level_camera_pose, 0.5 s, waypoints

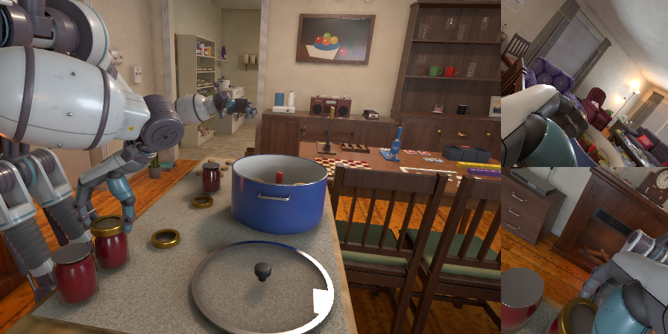R -294 328 572, -1 100 -1, -98 -1 21, 63, tips 22 16 153, 34 99 154, 9 99 154. L -55 178 1201, -17 25 -95, -96 16 21, 84, tips 21 -5 153, 34 -110 154, 9 -110 154. Base. Camera 442, 1 32 95, 100 -4 0
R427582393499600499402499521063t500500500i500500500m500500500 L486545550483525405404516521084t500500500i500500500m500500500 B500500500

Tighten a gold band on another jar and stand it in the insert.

R427583393499600499471500596048t501533494i498482498m500483497 L486545551483525405404516521085
